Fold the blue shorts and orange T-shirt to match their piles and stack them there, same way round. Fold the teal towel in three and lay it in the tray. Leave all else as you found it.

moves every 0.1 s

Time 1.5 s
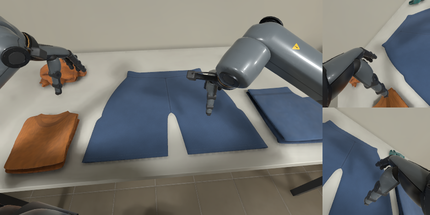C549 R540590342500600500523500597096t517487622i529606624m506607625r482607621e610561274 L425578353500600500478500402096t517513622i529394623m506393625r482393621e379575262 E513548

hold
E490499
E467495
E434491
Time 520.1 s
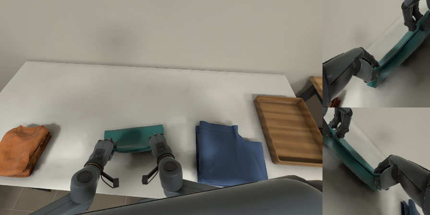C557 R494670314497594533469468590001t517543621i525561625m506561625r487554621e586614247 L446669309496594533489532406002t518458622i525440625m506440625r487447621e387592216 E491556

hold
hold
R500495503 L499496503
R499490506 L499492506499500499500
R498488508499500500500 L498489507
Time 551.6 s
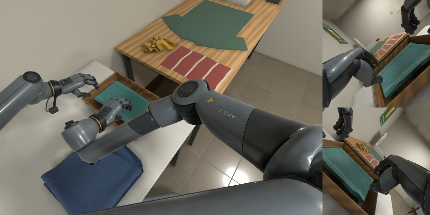C557 R459638340527590535537456582032t517523624i526571625m506571624r485571621e521577308 L421638368527590535431543442032t517477624i526429625m506429625r485429621e384581255 E491556

R523486499497494501500 L505488486497493501500
R524487499497494501500 L506488485496493501500
R524487499497494501500 L505489485496492501500
R524486500496493501500 L504489485496492501500
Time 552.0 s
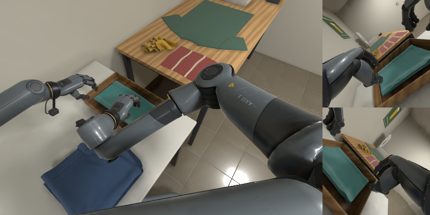C557 R468633340523591534530460587032t517523624i526571625m506571624r485571621e534572316 L422634363522592533437540433032t517477624i526429625m506429625r485429621e377571249 E491556

R525486500496493501500e535484513 L504489484496492501500
R527486499496493501500e535482511 L505488484496491500500
R528487499496493501500 L507488482496491500500
R529487499496493501500 L508489482496491500500
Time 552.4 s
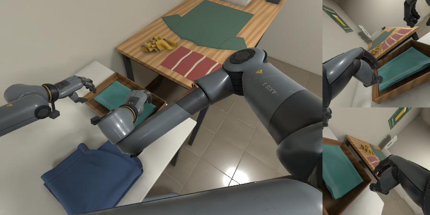C557 R481626339516594530519467592032t517523624i526571625m506571624r485571621e550565321 L424628354517594530447534423032t517477624i526429625m506429625r485429621e373559244 E491556

R529488499496492501500 L507490482496491500500
R529489499496492501500t500498500i500502500m500502500r500502500e541480500 L505490482496491501500t500501500i500499500m500499500r500499500
R530489499496492501500e541477497 L505491483496490501500
R531490500496492501500 L506492482495490501500t500502500i500498500m500498500r500498500
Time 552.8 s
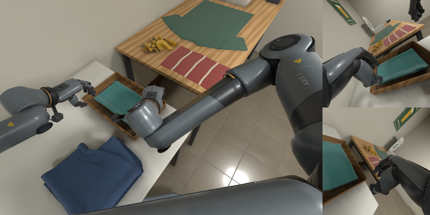C557 R494621338511596526508473596035t517521624i526572625m506572624r485573621e569557321 L426624346512596526459528413033t517478624i526428625m506428625r485428621e373565234 E491556

R532491500496492501500t500494500i501506500m500506500r499506500 L506493482495490501500t500504500i500496500m500496500r500496500
R532491499496492501500t500498500i500502500m500502500r500501500 L506493482496490501500t500502500i500499500m500498500r500498500
R531491499496491501500t500494500i501506500m500506500r500505500 L506493481496490501500t500506500i500495500m500495500r499494500
R529492499495492502500t500499500i500501500m500501500r500501500 L505494482495490501500t500502500i500499500m500499500r500498500
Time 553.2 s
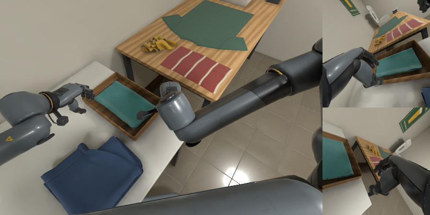C557 R506618338506597522497478598042t516517624i526576625m506576625r485576621e589548313 L428621339507597522471523407040t517481624i526425625m506425625r485425621e373567227 E491556

R521494499496494501500t500493500i501506500m500506500r499507500e533492478 L503496487496493501500t500507500i501494500m500494500r499494500
R512497500498497501500t500489500i501510500m500510500r499511500e521508483 L502498493498496500500i501495500m500495500r500495500
R505499500499498501500t500487500i501513500m500513500r499513500e518521484 L501499496499498500500
R500499498499496501500e517541479 L501499496499498500500
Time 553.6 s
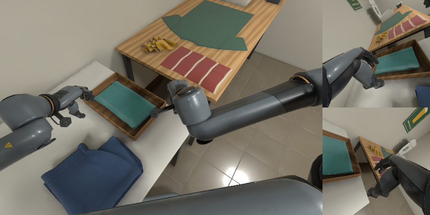C557 R512616337503598518490482598068t516505624i527589625m506589625r484590621e601550304 L429620334505598518479519404053t516488624i527419625m506419625r484418621e374568225 E491556

R503499499e517557471 L501499496499498500500i500499500
R511498501e515556465 L502498496499498501500
R512498501500499500500e510544467 L502498495499498501500
R510499501499499500500t500499500i500501500m500501500r500501500e506536471 L502499495499498500500
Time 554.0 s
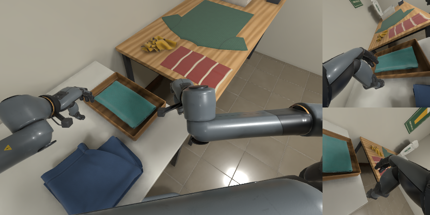C557 R515615337502599517487484598073t516502624i528591625m506592625r483592621e607572291 L430619332504598517482518403053t516488624i527418625m506418625r484418621e373568225 E491556

R507498500499497501500t500494500i501506500m500506500r499506500e500546463 L501499494498496500500t500503500i500497500m500497500r500497500
R512496500499496501500e492563445 L502498492498495500500
R518495500498496501500e478569435 L503498489498495501500
R522496499498496500500t501496500i500504500m500504500r500504500e461566433 L504498487497494501500t500504500i500496500m500496500r500496500
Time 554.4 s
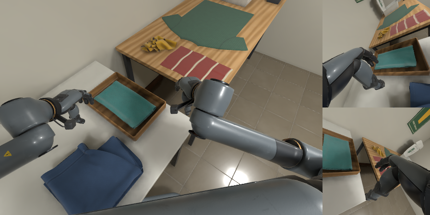C557 R522613337500599514481487597085t516496624i528597625m506597625r483598621e603597269 L431618328502599514489514402059t516491624i527415625m506415625r484415621e374568223 E491556

R524497500498495500500t501495499i500505500m500505500r500505500e441561435 L504497487497493501500
R522499500498496500500e435547447 L503498489497494501500e502507497
R512500500e459523473 L501500494498497500500e507521494
R503500500500499499500t500499500m500501500e486506494 L500500499e514533491
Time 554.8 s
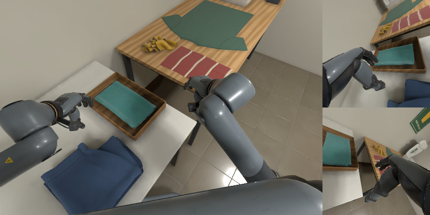C556 R529613337498599511477489597094t517492623i529602625m506602625r482602621e581616248 L432618324501599511496511401065t516494624i527412625m506412625r484412621e376573222 E491556

Le518538491
Le521538492
L500500500e524538493
Le527537494
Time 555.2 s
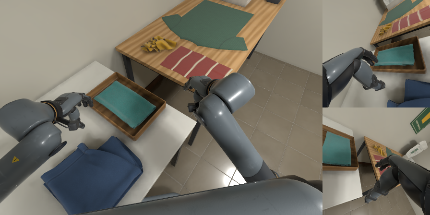C557 R529613337499599511476489596094t517491623i529602625m506602625r482602621e581616248 L432617324502599511496511401065t516494624i527412625m506412625r484412621e385589218 E491556

L499500500e530535495
Le532533497
R500500500 L500500500e534531498
L500500500e536529500
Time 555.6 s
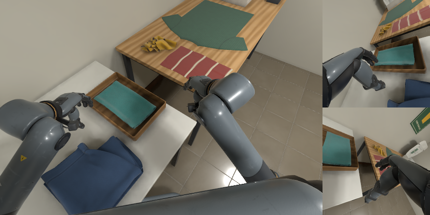C557 R529613337499599511476489596094t517491623i529602625m506602625r482602621e581616248 L432618324502599511496511401065t516494624i527412625m506412625r484412621e399604216 E491556

Le538526501
L499500500e540524503
Le541521504
Le542518506
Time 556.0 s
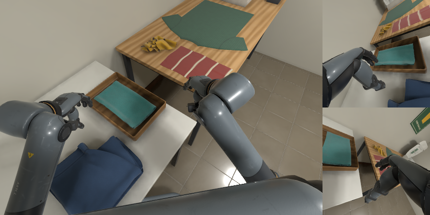C557 R529613337499599511476489596094t517491623i529602625m506602625r482602621e581616248 L432618324502599511496511401065t516494624i527412625m506412625r484412621e417615217 E491556

Le543515507
R502499500t500498499i500502499m500503500r500503500e492504497 L500500499500499501500t501503500i500498500m500497500r500498500e538511506
R510498501499497501500t500496499i500504499m500505500r500505500e460513486 L501499494499496501500e518504500
R517498500498495501500e439515482 L503499490498494501500t500502500i500498500m500498500e504500495
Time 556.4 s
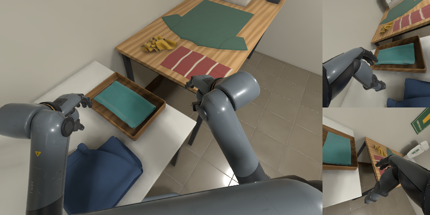C557 R532612337498599510473490596096t517489622i529605624m506606625r482606621e573619245 L432617322500600510499510400069t517496624i527411625m506410625r484411621e431619219 E491556

R511499498498497500500e458508490 L501499492
Re486502498 L500500497499499500500
L501500500
hold
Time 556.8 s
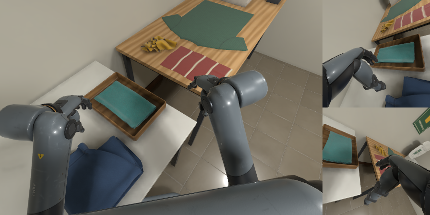C557 R534612337498600509472491596096t517487622i529606624m506607625r482607621e562621243 L433617321500600508502508400070t517496624i527410625m506410625r484410621e431619218 E491556

hold
hold
R499499499
R499499499e496500499
